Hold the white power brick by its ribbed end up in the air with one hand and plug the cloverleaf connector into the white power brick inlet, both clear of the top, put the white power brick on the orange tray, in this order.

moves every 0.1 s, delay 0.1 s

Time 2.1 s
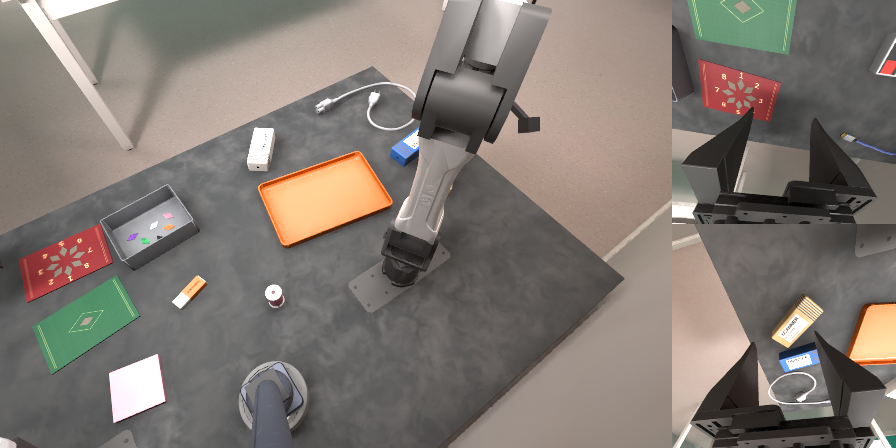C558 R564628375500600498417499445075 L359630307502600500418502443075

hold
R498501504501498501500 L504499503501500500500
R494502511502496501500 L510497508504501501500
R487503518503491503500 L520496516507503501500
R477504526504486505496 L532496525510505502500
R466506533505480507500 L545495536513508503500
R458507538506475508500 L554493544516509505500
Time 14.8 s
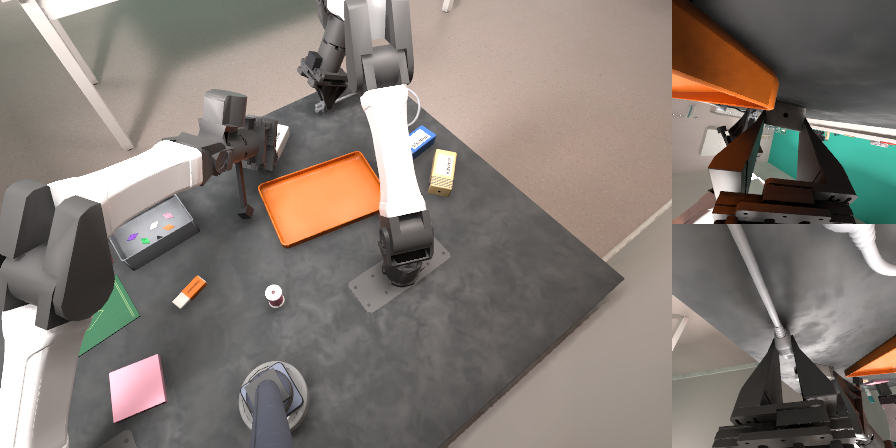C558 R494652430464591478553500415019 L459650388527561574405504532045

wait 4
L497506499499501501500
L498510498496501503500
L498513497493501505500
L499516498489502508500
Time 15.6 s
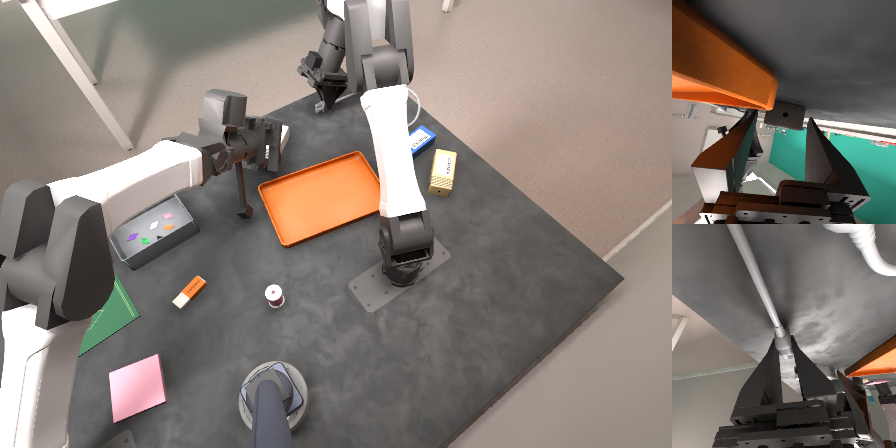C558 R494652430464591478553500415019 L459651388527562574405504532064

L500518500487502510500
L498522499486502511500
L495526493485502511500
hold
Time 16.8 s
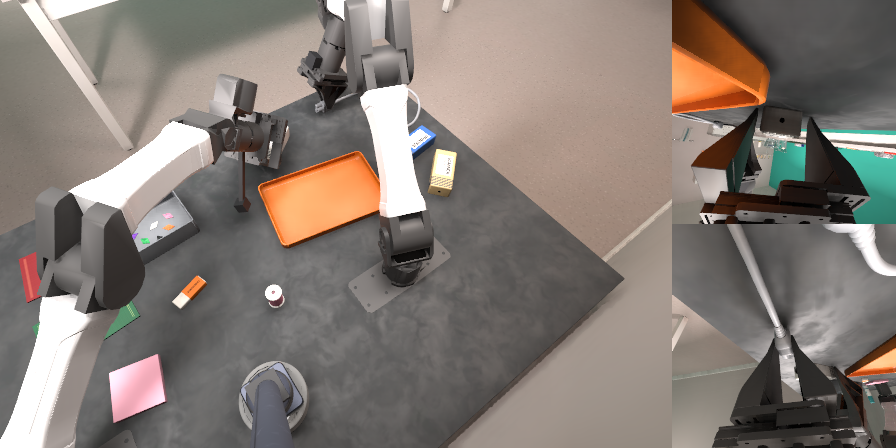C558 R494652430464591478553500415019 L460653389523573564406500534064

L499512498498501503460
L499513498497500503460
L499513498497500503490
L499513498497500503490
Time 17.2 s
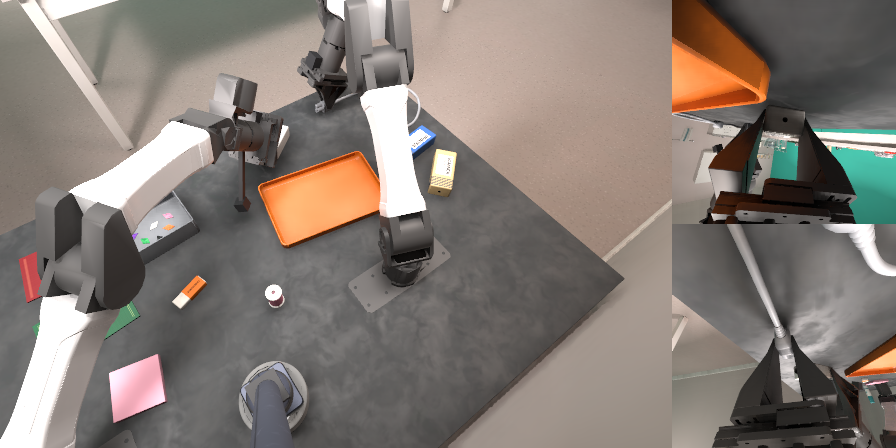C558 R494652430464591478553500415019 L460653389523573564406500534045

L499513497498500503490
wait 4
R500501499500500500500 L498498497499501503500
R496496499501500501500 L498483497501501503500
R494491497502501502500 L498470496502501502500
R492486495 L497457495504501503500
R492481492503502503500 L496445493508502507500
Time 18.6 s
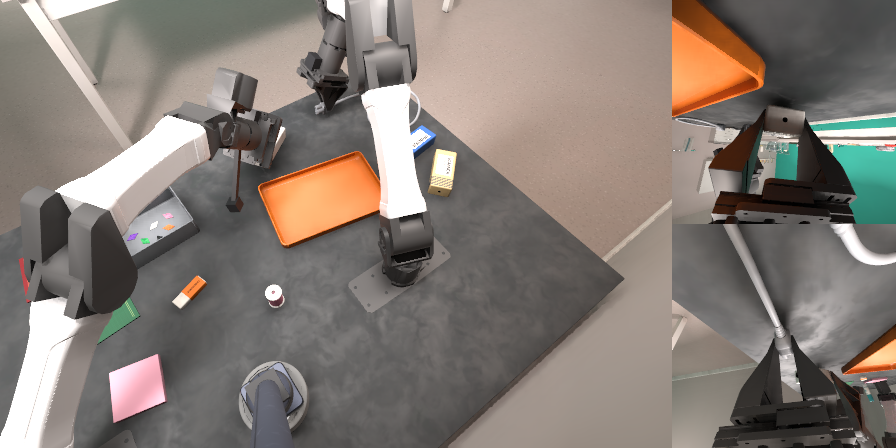C558 R492648426464591479552501415019 L457645384517574565408488538045

R484462487507502505500 L495441512527509523500
R484463485506501507500 L493447515528509524500
R485464483506501508500 L492450517529509524500
R484464481506500509500 L491447518530508524500
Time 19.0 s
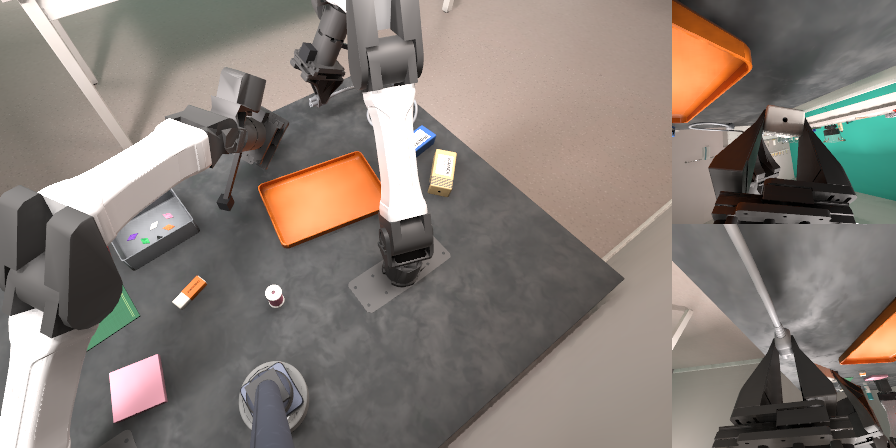C558 R489640422461590483552507415019 L456641383509569572417465544045

R483464479506500511500 L492442519531508524500
R480463478506499512500 L493437520532508523500
R479464477506499513500 L495433520533509522500
R480467479506499512500 L496431520534509522500
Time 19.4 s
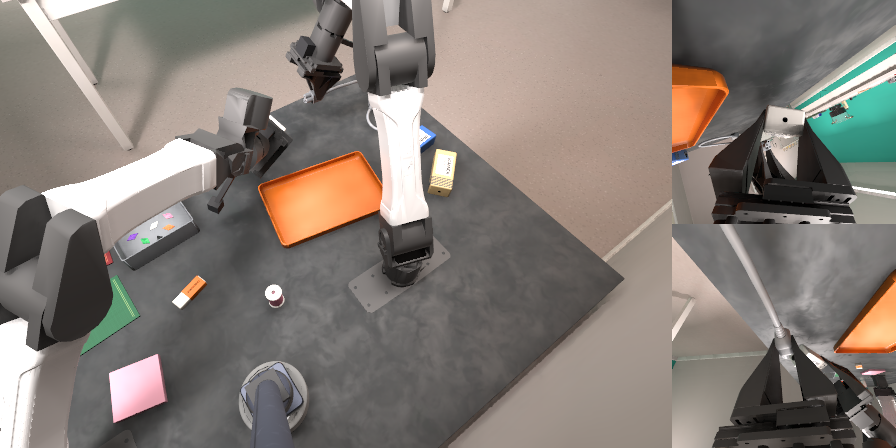C558 R487633416455588486552514416019 L454640384503559580432443545045

R481470482505499511500 L496432518534509522500
R485476486504500510500 L496432517533509522500
R487481490504500508500 L496435516533509522500
L495443516531509523500
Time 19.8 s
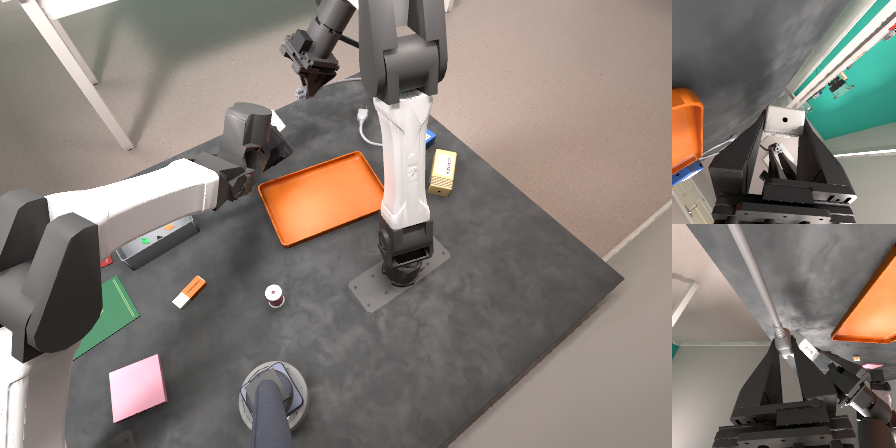C558 R483627412449585488552520417019 L452637386501548588448425541045

L495451517530510523500
L495454516529510523500
L495455514529511523500
R495491498 L495456513529511523500
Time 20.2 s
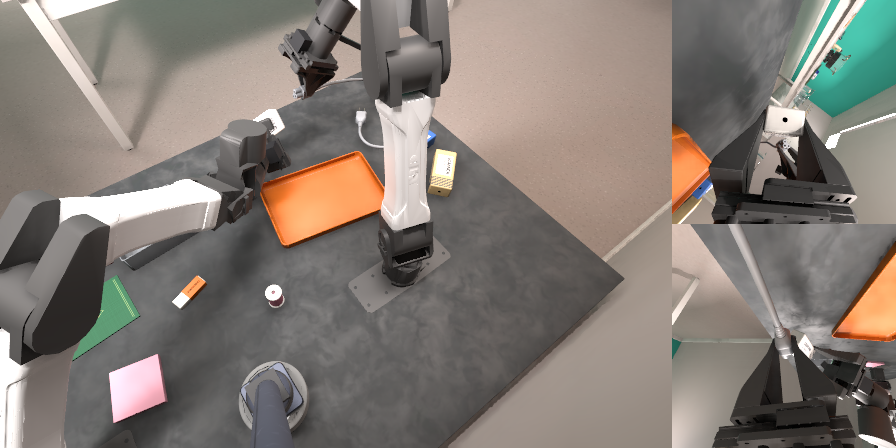C558 R483626411447584489552521417019 L450635388503532595472409532045

L496458511529511523500
L496459510529511524500
L495461509529511524500
L495465507528511524500
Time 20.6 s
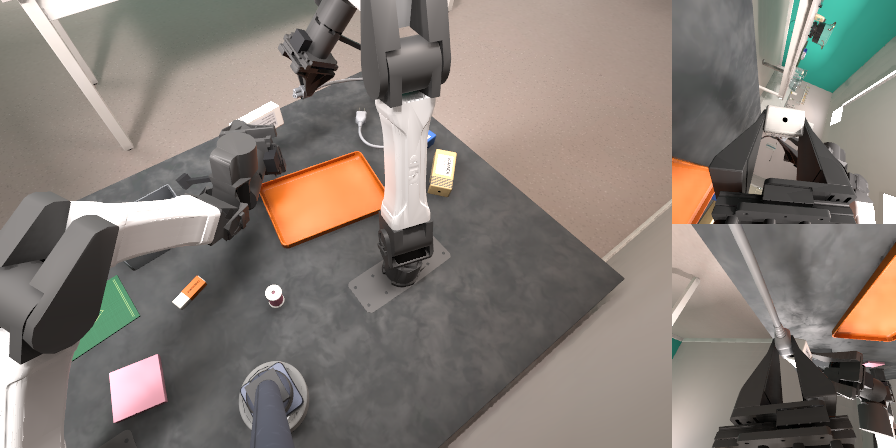C558 R483626411447584489552522417019 L449628389507516598494402517045

L496470505526511524500
L497472503524510522500
L499471502522509519500
L500472501520508515500
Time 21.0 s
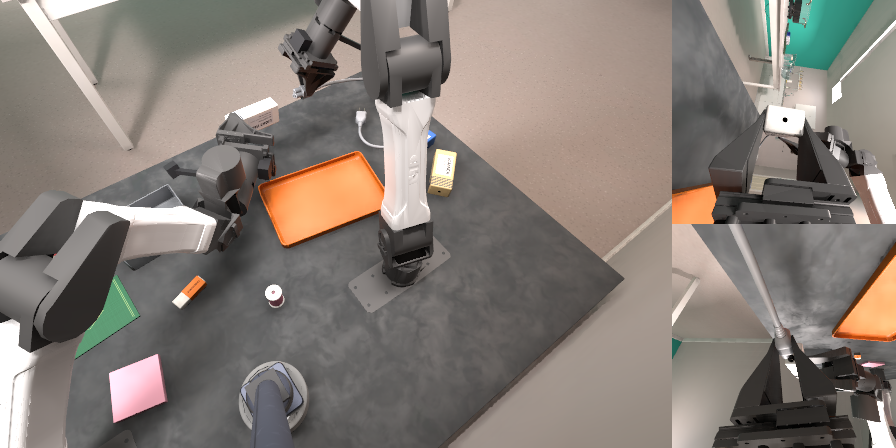C558 R483626411447584489552522417019 L448626391514504599514401502045

L501473500517506511500
L502477499514505507500
hold
hold
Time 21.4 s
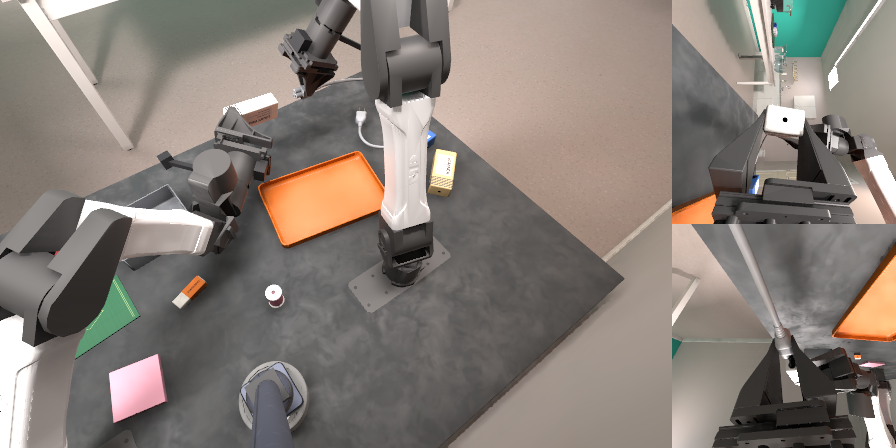C558 R483626411447584489552522417019 L448622391518497598523403493045

hold
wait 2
R494489497501500503500
R492487495
R488485491500499503500
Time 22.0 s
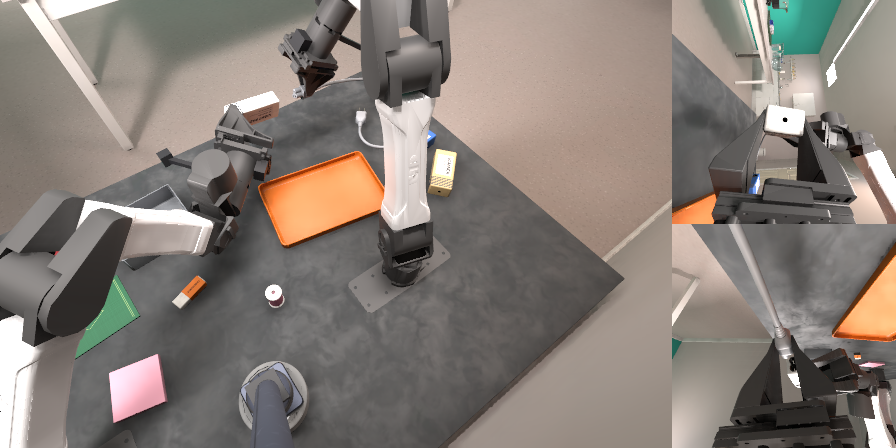C558 R483626411447584489552522417019 L448621391519496598524403492045

R483484487499499503500
R479485483498498503500
R477487481497498503500
R479488483
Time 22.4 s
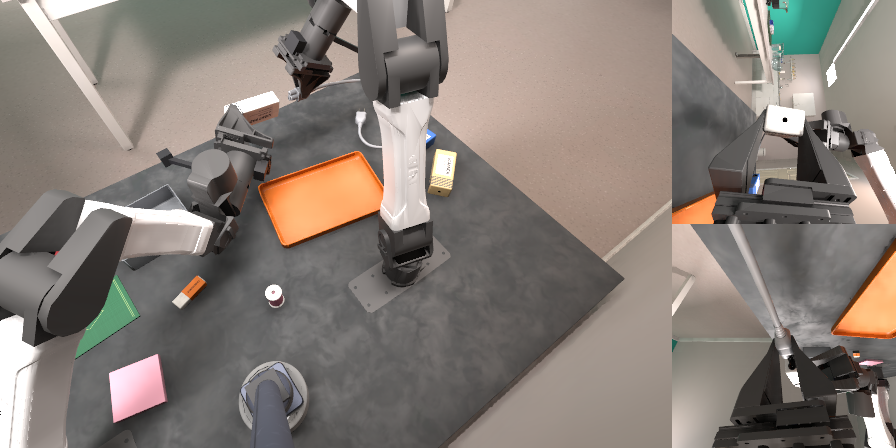C558 R479626409448584486554520418019 L448621391519496598524403492045

R482488485498500503500
R486488488
R489488491
R491488492
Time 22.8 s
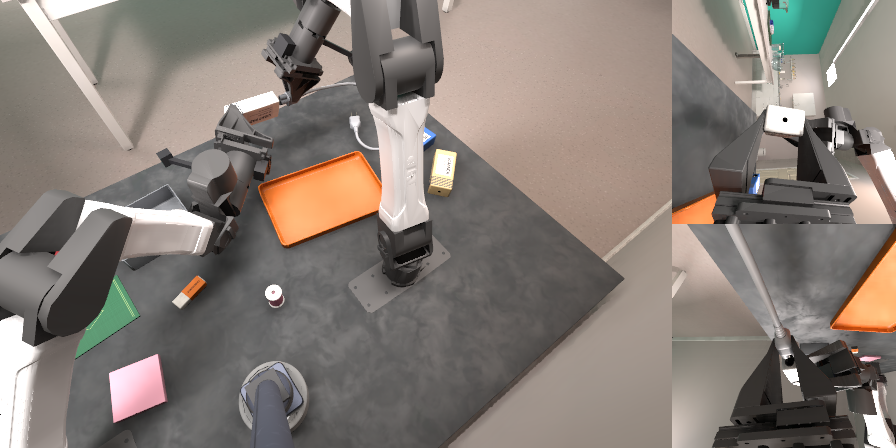C558 R475626406448584483555518418019 L448621391519496598524403492045

hold
hold
hold
R495490496
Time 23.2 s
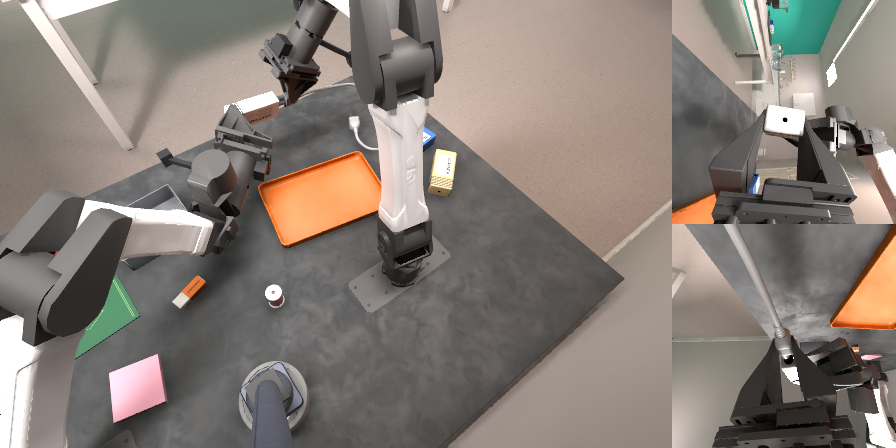C558 R474626405448583483554517418019 L448621391519496598524403492045

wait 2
R495490496
hold
R495489495
R495489494502501504500
R495488493
hold
R495488494
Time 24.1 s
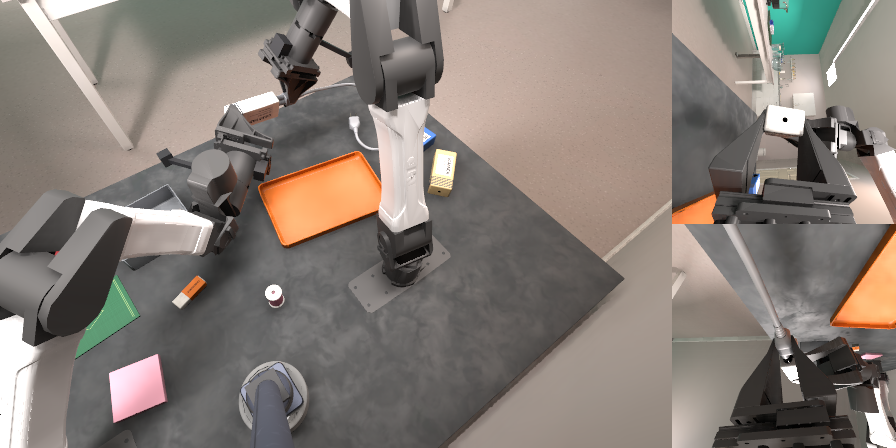C558 R474626405447583483554518418019 L448621391519496598524403492045

R494489495
R493490494501500504500
R491490493
R490490492
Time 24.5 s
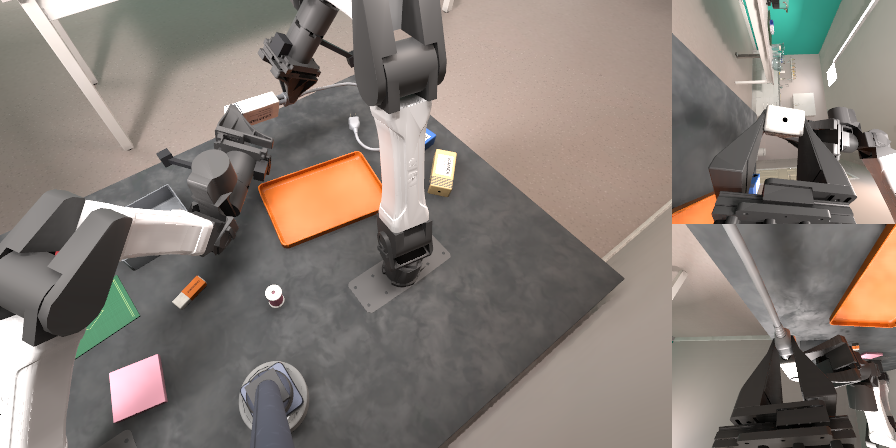C558 R474625404447583484553518417019 L448621391519496598524403492045

R489490492
R490490492
R491490492
hold
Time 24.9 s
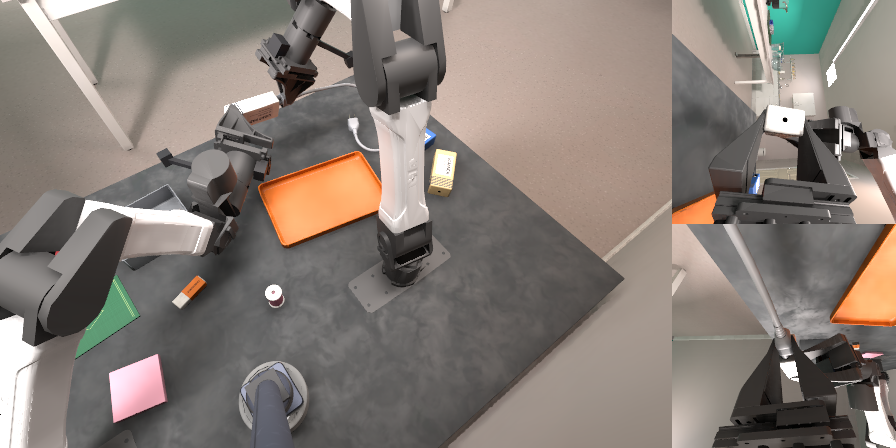C558 R473625403446583484554519418019 L448621391519496598524403491045

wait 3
R484489485496497508500 L520495496503508501500
R474486475492495512500 L540497493500515502500
R461480463487492518500 L563503489498524503500
R448472450482489525500 L583509485496532504500
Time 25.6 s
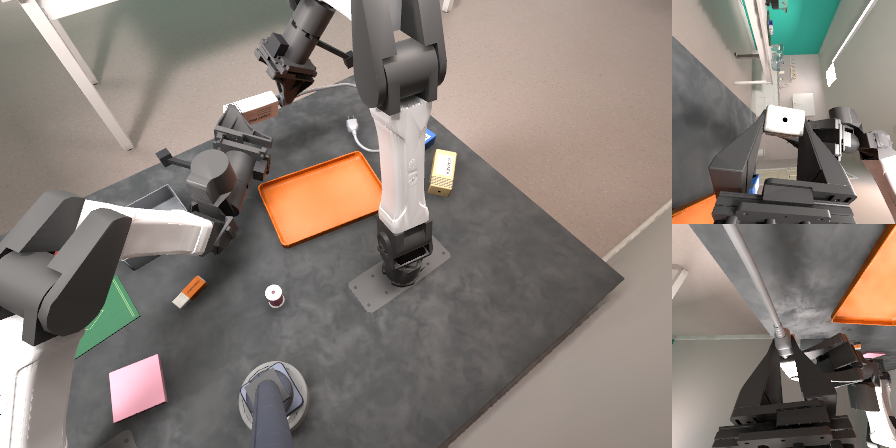C558 R472625403446583484553519417019 L449621391520496598524403491045

R437463437477487531500 L605517477494541505500
R425453425473485537500 L625523468492549506500
R417445416470483541500 L639529460490555507500
R411439408466482545500 L651533453488561507500
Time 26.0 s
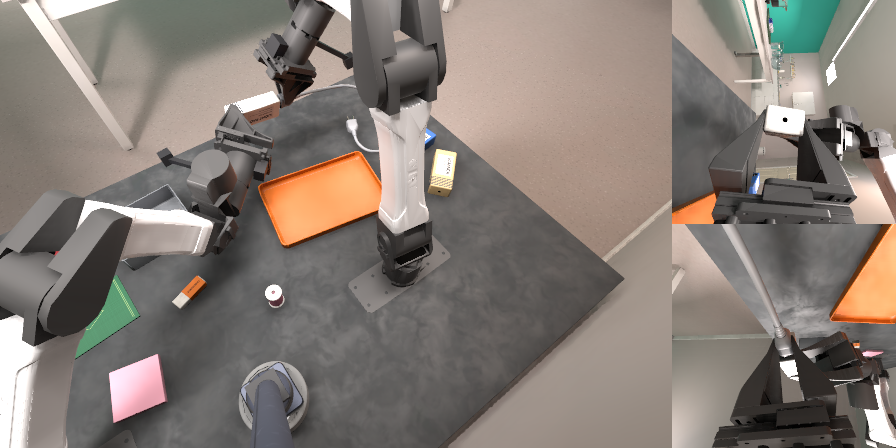C558 R471624401445582481554517418019 L451621390522496597523403490045

R407433402463481549500 L660537446487565508500
R404429397461481551500 L668539441486569508500
R405428399 L667539440
R407430402463482550500 L663538442487567508500
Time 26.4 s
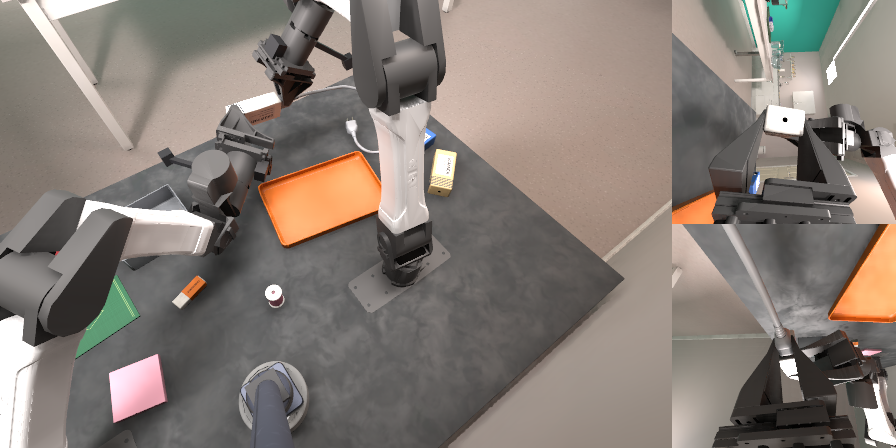C558 R470624400445581480555517418019 L453621390524496597523403490045

R417440415468484544500 L643531453489558507500
R500500500500500500500 L500500500500500500500
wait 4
R499498498500499500500 L501490497503500499500
R505499502501500498500 L493481497505497499500
R510500506503501496500 L484477497506493498500
R514501509504502494500 L479476497506491498500
R508499505502501497500 L488478497506495499500
R499498498500499500500 L501481496505500499500
R494496494499498502500 L509483495504503500500
R491495492498498503500 L514484495504504500500
R491495492498498504500 L513485495504504500500
hold
hold
R493497494497498503526
R494498495
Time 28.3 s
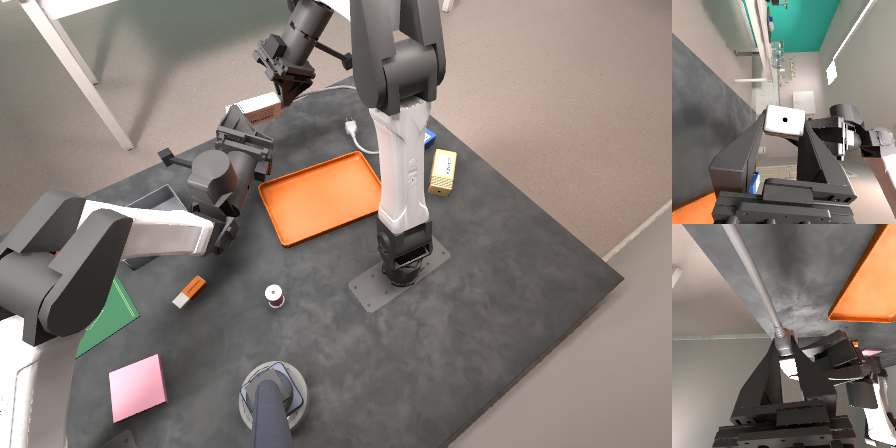C558 R472625401446582482554517418019 L450621390521496598524403491045

R495497498
R498494503499498502500
R503488511502498502500 L507479497506503499500
R508480518505498502500
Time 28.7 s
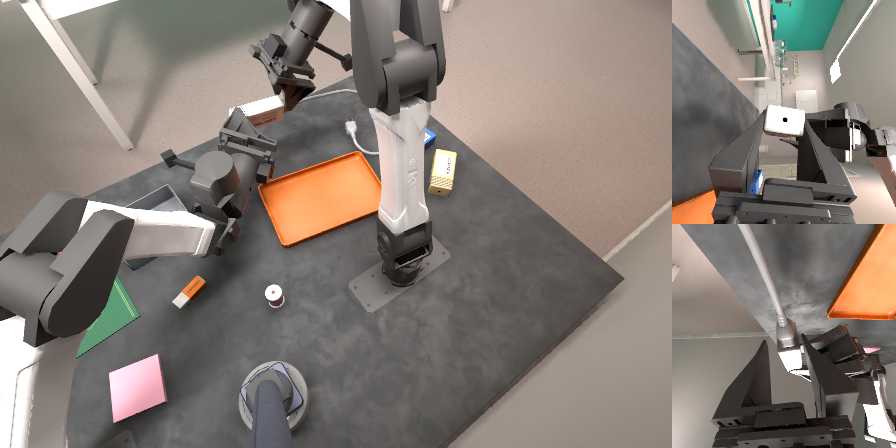C558 R471624401445582481554517418045 L451623390522498598525403493045

R514469523509499503500 L507477494505502497500
R521457530514500505500 L508478492502501495500
R530453532516502505500 L511479488499501491500
R538457528515502504500 L515477485495500486500
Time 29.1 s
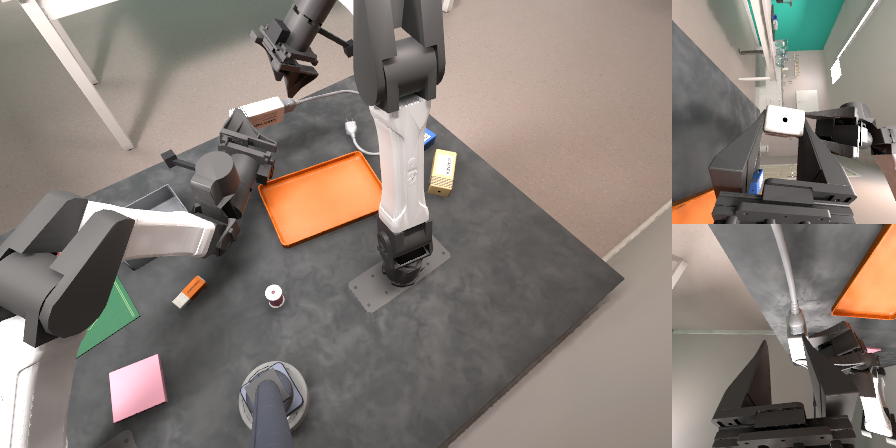C558 R475616408443581488553525419045 L452624390522500598525403495045

R542461523514503502500 L517470483493498481500
R542464519514503502500 L518460482492496476500
R535468514513503501500 L518456482492495473500
R526472509511501501500 L517459481490494472500
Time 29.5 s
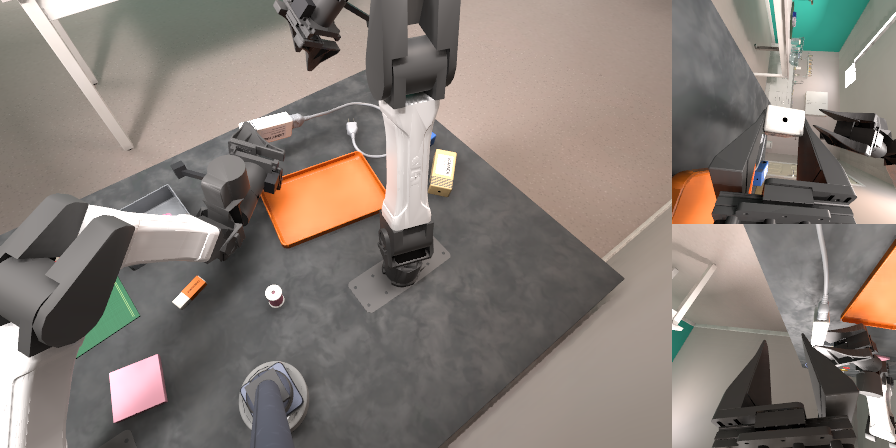C558 R486609416441581500548535419045 L456628386522512597516402509045

R515477505509500501500 L518467481487495472500
R508481502 L519475481485496472500
L521479481484496472500
L523477482484496471500
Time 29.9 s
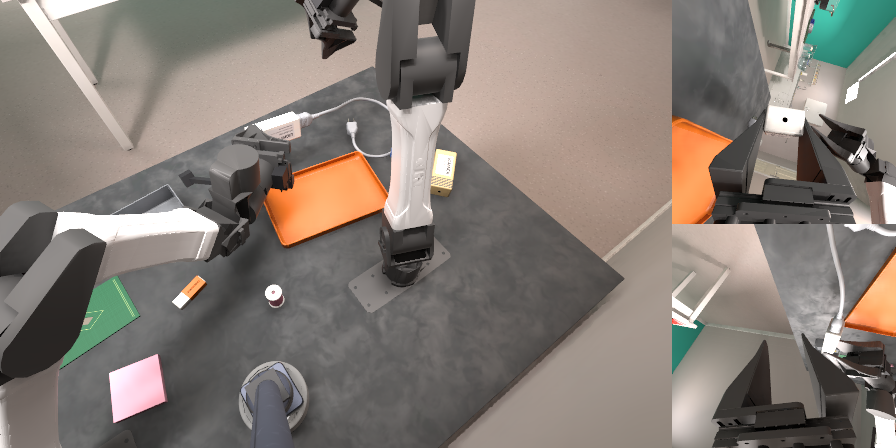C558 R491606418441580505547539421045 L460628380521525594498403526045

L525473482485496471500
L527469481485495470500
L528466481486495470500
L529466481485496470500
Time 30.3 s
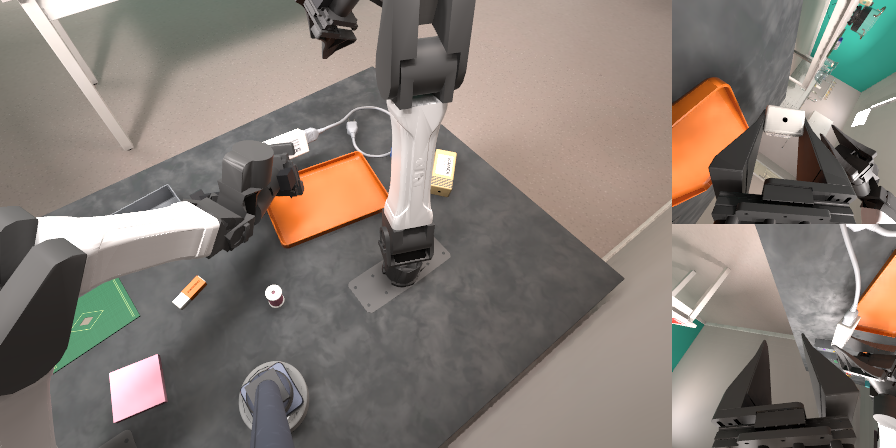C558 R491606418441580505547539421045 L464633374522541588481413545045

L530467481485496470500
L530470482484496470500
L528478482483496471500
L527485483482496472500
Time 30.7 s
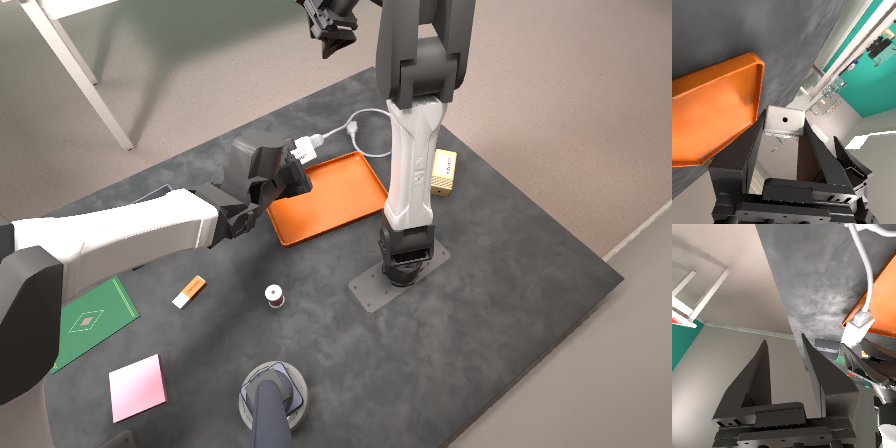C558 R491605418441580505547539421045 L468636368525554581463428559045

L528488482481496472500
L528489482481495472500
L529487483481495472500
L530488482481495472500
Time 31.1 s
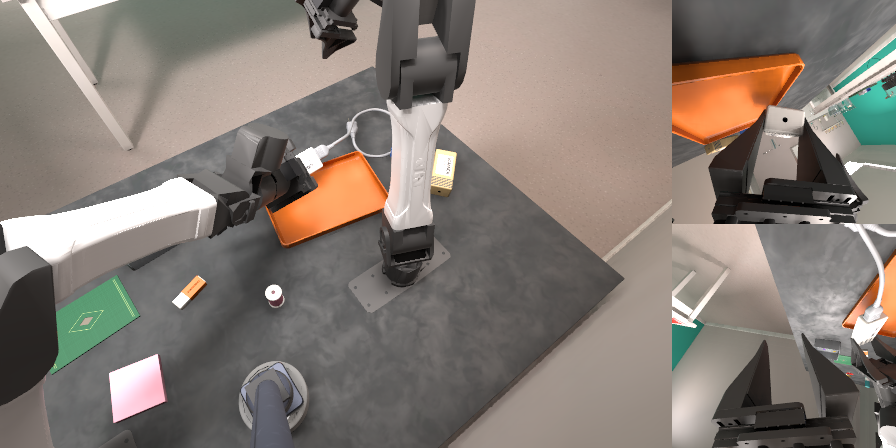C558 R491605418441580505547539421045 L471639362531564570448450569045

L529492479480496472500
L528497477479496473500
L528500477479496473500
L528501480480496473500
